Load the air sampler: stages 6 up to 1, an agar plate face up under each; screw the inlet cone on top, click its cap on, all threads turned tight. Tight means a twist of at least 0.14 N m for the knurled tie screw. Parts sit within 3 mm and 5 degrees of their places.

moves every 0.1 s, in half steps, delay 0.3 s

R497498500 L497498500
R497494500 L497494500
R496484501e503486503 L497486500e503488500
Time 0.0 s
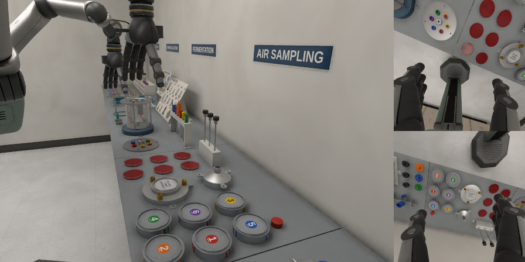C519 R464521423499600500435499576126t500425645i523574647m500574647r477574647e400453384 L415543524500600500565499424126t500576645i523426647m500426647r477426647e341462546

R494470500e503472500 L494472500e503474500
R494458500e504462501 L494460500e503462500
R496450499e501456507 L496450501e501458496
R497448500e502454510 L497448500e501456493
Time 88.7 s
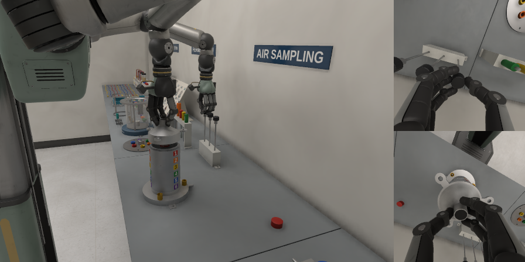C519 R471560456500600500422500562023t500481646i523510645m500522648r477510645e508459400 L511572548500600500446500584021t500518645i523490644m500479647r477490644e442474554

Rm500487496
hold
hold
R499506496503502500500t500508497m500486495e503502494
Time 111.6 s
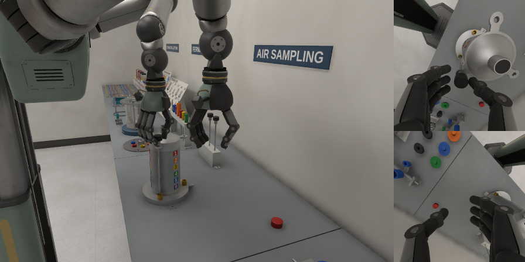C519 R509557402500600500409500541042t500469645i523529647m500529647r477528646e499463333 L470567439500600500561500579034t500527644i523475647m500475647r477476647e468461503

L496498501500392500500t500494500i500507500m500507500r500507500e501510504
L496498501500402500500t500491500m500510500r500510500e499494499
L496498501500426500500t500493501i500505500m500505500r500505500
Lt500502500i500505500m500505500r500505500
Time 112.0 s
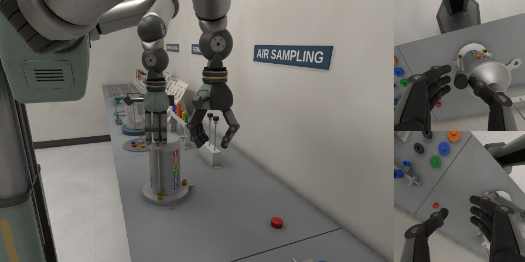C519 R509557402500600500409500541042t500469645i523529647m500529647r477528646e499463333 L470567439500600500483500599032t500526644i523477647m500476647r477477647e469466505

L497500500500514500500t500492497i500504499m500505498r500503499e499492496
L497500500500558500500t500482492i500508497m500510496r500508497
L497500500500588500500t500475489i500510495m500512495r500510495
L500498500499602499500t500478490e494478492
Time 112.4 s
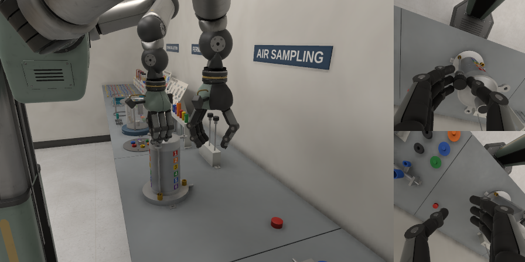C519 R509557402500600500409500541042t500469645i523529647m500529647r477528646e499463333 L470567439500600500445500583024t500523646i523484647m500482647r477484647e469466506

L500496497499608499500t500478491i500506498m500515495r500506498
L501496496499612499500
L500496494499612501500t500480491i500501500m500517494e493474487
L499496493500610500500t500481492r500500501
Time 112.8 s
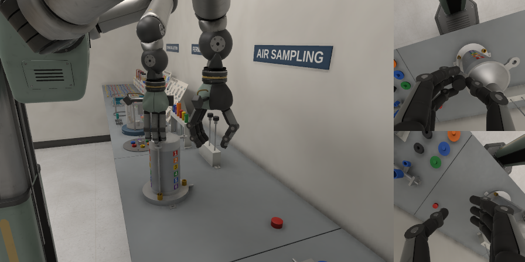C519 R509557402500600500409500541042t500469645i523529647m500529647r477528646e499463333 L469568440500600500508500600020t500519644i523493642m500481647r477494642e468461504

L497498492499610499500t500482493i500499501m500516495r500499501e497488492
L497496492497610500500t500483493
L497496492497610500500t500484493i500498501m500515495r500499500
L496498490499612499500t500485494
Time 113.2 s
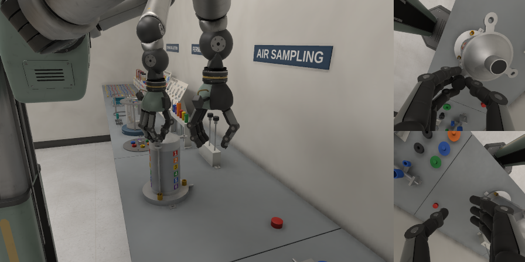C519 R509557402500600500409500541042t500469645i523529647m500529647r477528646e499463333 L470568440500600501579499561020t500519644i523495642m500481647r477495643e466456501

L494498492499610499500t500486494m500514495r500498500e491474480
L493498493499610501500t500486495e490472482
L491498492499612501500e491476483
L491498494497612500500t500485494m500515495r500501500e490478485
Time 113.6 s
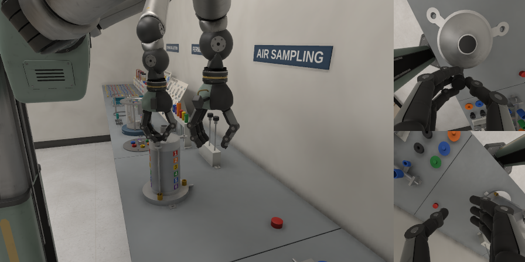C519 R509557402500600500409500541042t500469645i523529647m500529647r477528646e499463333 L471568440500600501599500483020t500519644i523493643m500480647r477494643e465453500

L490498496497610500500e490478485
L490498496499610501500e490478482
L489498497499610501500t500487495m500517495e490480482
L490498499497610500500e488480483
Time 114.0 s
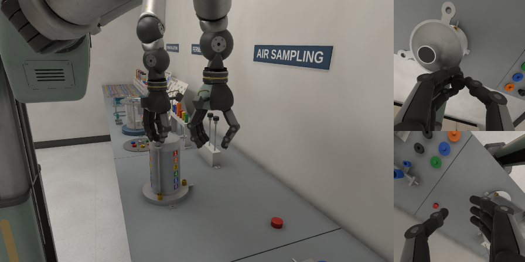C519 R510557402500600500409500542042t500469645i523529647m500529647r477528646e499463333 L471568439500600500554500416020t500518644i523493643m500479647r477493643e463447496

L492498500497610500500r500500501e487480482
L490498502499612501500t500488496
L493498501500610500500i500500501e494490489
L494498503500610500500t500489496i500499501e504506504
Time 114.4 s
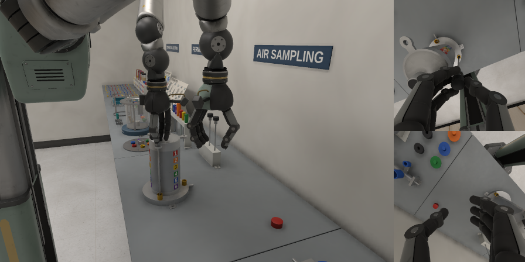C519 R509557402500600500409500542042t500469645i523529647m500529647r477528646e499463333 L471568439500600500475500403020t500517644i523493643m500479647r477494643e461442491

L494498503499610501500t500490496m500515496
L497498503499598501500t500495498m500508498
L497498503499576501500t500499500i500500499m500501500
L497498503500546500500t500500499m500499500r500499500
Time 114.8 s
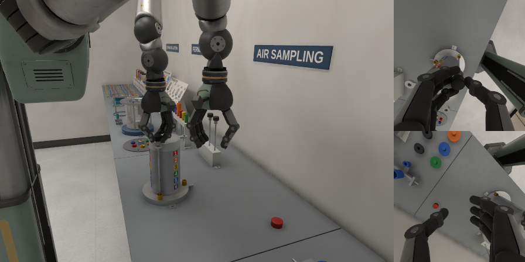C519 R509557402500600500409500542042t500469645i523529647m500529647r477528646e499463333 L470567438500600501412500453021t500518645i523492644m500479647r477494644e459440489

L499498501499520499500t500500499i500499500m500499500r500498500
Lt500500499i500498500m500499499
Lt500501500m500499500r500497501
Lt500504500i500494501m500495500r500493501
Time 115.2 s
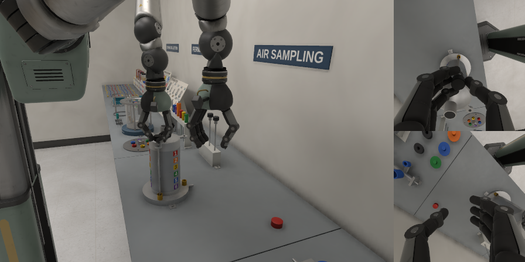C519 R509557402500600500409500541042t500469645i523529647m500529647r477528646e499463333 L470567439500600500400500500024t500519645i523492643m500478648r477494644e458438487

Lt500508500i500487502m500494500r500486502
Lt500509500i500487502m500496499r500486501
L496500501t500505500i500490502m500499499r500489501
L496500501500496500500t500501500i500494501m500502499
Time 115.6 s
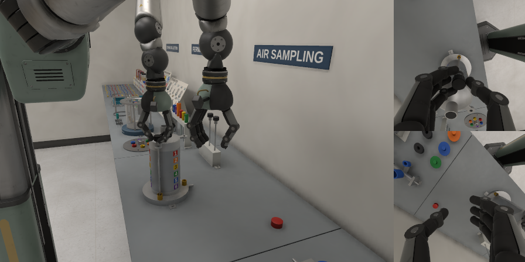C519 R509557402500600500409500541042t500469645i523529647m500529647r477528646e499463333 L470567439500600500400500501029t500522645i523489644m500475647r477489645e458438487

L496498501500478500500m500502500r500497501
L497498500500454500500
L497500500500424500500t500499500
L499500501500402500500
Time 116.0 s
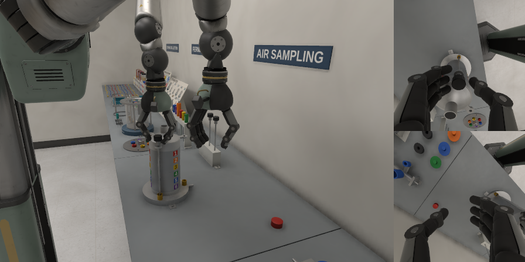C519 R509557402500600500409500541042t500469645i523529647m500529647r477528646e499463333 L470567439500600500400500497037t500528645i523477646m500474646r477476646e458438487

L497498503500394500500
L497498500500392500500
L497498500503390500500
L497498500503392500500e510520513
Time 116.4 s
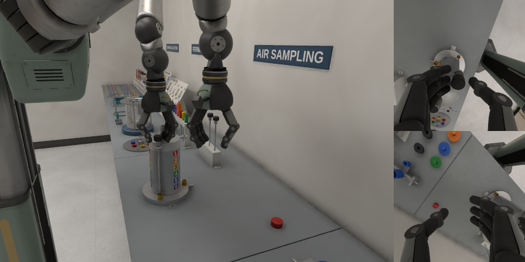C519 R509557402500600500409500541042t500469645i523529647m500529647r477528646e499463333 L470568439500600500420500440035t500527645i523476646m500475646r477475647e460441491

L496500501500392500500
L496500501500392500500
L496498501501390499500
L497498500501390499500e509520511
